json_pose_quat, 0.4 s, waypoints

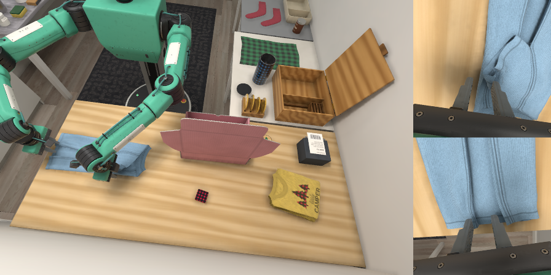R 696 -237 45, -15 0 -99, 99 0 -15, 31. L 777 67 49, -8 0 -100, -100 1 8, 32. Base. Camera 991 431 888, -46 1 -89, -10 99 7
{"right": {"position": [0.696, -0.237, 0.045], "rotation": [0.055, -0.706, -0.704, 0.055], "gripper": 0.031}, "left": {"position": [0.777, 0.067, 0.049], "rotation": [0.030, 0.703, -0.710, -0.029], "gripper": 0.032}, "base": [0.000, 0.000, 0.000]}

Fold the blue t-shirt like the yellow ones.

{"right": {"position": [0.697, -0.237, 0.047], "rotation": [0.049, -0.707, -0.704, 0.047]}, "left": {"position": [0.777, 0.066, 0.050], "rotation": [0.027, 0.703, -0.710, -0.026]}}
